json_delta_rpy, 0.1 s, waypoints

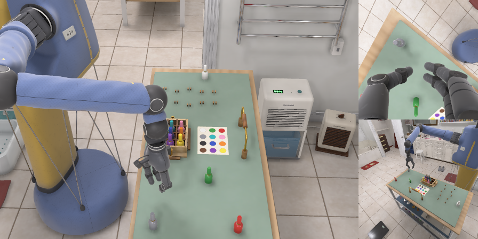R 719 -514 139, 0 1 -100, -77 64 1, 26, tips 0 -24 176, 15 24 178, -15 24 178. Base. Camera 1113 -1448 1309, -24 71 -66, 95 32 0

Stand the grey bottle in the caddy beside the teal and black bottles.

{"arm": {"position": {"x": 15.3, "y": -66.5, "z": -9.5}, "rotation": {"roll": 1.1, "pitch": 2.8, "yaw": -0.2}, "grip": 0.16, "thumb": {"thumb_x": 0.0, "thumb_y": 0.5, "thumb_z": 0.0}, "index": {"index_x": 0.0, "index_y": -0.1, "index_z": -0.1}, "middle": {"middle_x": 0.0, "middle_y": 0.1, "middle_z": 0.1}}, "base": {"forward": 0.1, "left": 0.1, "turn_left": 0.0}}
